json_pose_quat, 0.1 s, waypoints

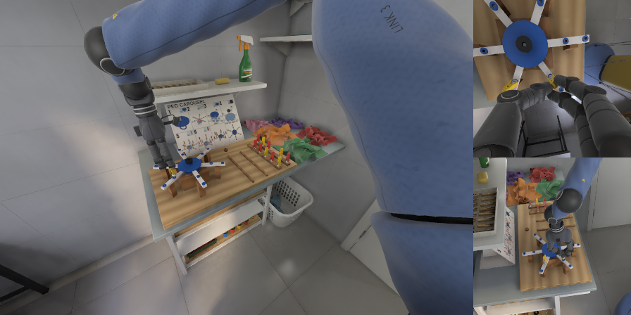R 634 153 169, -9 -10 -99, -97 -23 11, 0, tips 0 -10 175, 15 12 179, -15 1 174. Base. Head -10 35. Camera 142 -17 516, 81 -14 -58, -17 -99 0
{"arm": {"position": [0.634, 0.153, 0.169], "rotation": [0.067, 0.785, -0.616, -0.002], "gripper": 0.000, "thumb": [0.000, -0.010, 0.175], "index": [0.015, 0.012, 0.179], "middle": [-0.015, 0.001, 0.174]}, "base": [0.000, 0.000, 0.000], "head": [-0.171, 0.610]}

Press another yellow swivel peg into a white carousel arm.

{"arm": {"position": [0.632, 0.153, 0.164], "rotation": [0.066, 0.785, -0.616, -0.001], "thumb": [0.000, 0.004, 0.168], "index": [0.015, -0.006, 0.170], "middle": [-0.015, -0.003, 0.172]}, "base": [0.000, 0.001, 0.000], "head": [-0.169, 0.611]}
